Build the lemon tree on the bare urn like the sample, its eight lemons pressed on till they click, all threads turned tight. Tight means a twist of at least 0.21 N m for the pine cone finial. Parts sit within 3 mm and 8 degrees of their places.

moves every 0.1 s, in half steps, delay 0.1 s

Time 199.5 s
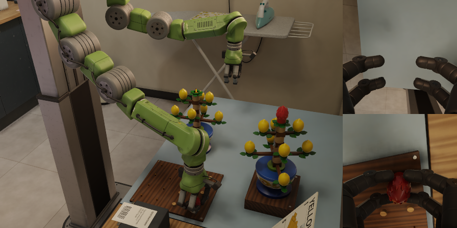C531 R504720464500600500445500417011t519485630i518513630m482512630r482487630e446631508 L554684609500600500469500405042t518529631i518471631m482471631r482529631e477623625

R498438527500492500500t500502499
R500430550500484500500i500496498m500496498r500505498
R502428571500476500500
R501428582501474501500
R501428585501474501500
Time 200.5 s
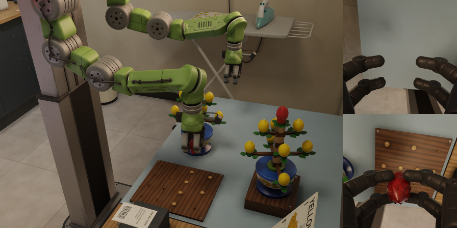C531 R506684496501600499478499403011t519485630i518512630m482511630r482487630e435628527 L554684609500600500469500405042t518529631i518471631m482471631r482529631e478624625

R501436588501472501500
R501438591501472501500
R503440592501472501500
R504442593501474501500
R502444595501474501500
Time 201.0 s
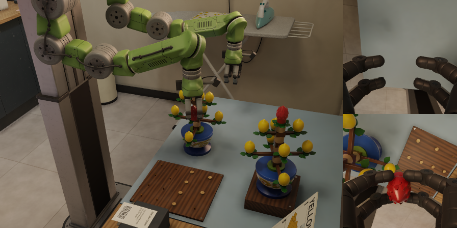C531 R507667519501600499503499400011t519485630i518512630m482511630r482487630e432621535 L554684609500600500469500405042t518529631i518471631m482471631r482529631e478624625

R502444595501472501500
R501446591501474501500
R501458576501478501500
R500472558501484501500
R498486532500490500500
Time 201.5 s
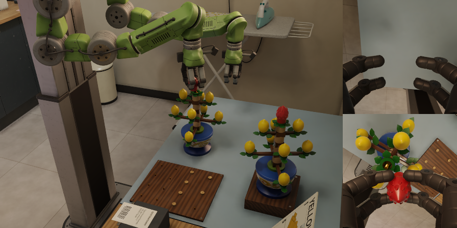C531 R508653544500600499527499404011t519485630i518512630m482511630r482487630e434613542 L554684609500600500469500405042t518529631i518471631m482471631r482529631e478624625

R498494510
R497500500503500500500
hold
hold
hold
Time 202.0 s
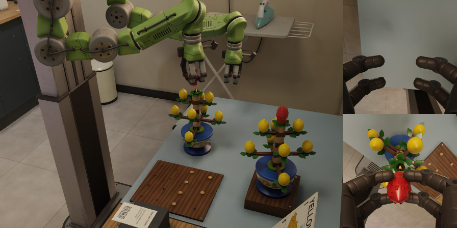C531 R509652548500600500531500405011t519485630i518512630m482511630r482487630e435611543 L554684609500600500469500405042t518529631i518471631m482471631r482529631e478624625

hold
hold
R496500499
hold
R496498499
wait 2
R506508500
